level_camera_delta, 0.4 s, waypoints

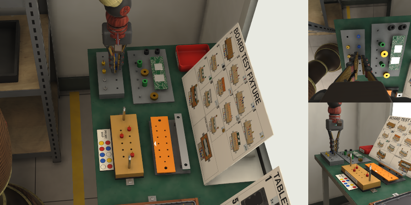R -40 1322 1141, -1 100 -1, 99 1 12, 9. Camera 1386, 5 80 60, 100 -7 0

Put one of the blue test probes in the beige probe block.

R505430478500499500491
